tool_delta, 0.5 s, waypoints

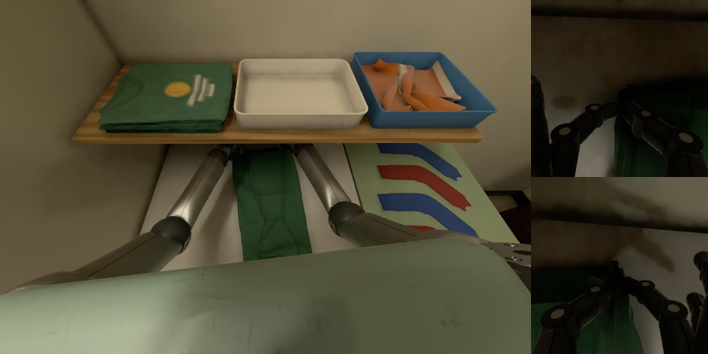R 105 716 616, -2 86 50, 99 -7 15, 0, tips 0 -10 146, 23 78 145, 0 8 148, -23 77 145. L -161 718 574, -6 87 50, 100 7 0, 0, tips 0 11 144, 23 -84 143, 0 -6 146, -23 -86 142. Base. Head -6 59. Camera 1510, 0 86 52, 100 0 0

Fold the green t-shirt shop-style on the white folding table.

R504479489503500495500t500533477i500500500m500451459r500501500 L496499506501499503500t500469481i500495496m500544463r500499500 B500500500
